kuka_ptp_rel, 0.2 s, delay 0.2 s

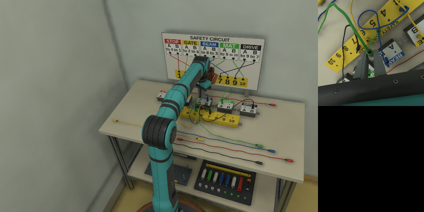R joints 1 3 95 1 82 27, 689 -9 172, 0 1 -100, 47 88 1, 12. Base. Camera -440 -353 1150, 66 38 -66, 39 -91 -14

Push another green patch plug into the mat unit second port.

PTP_REL {A1 3.98, A2 2.71, A3 -2.91, A4 5.97, A5 2.65, A6 9.67}
GRIP(0.0)
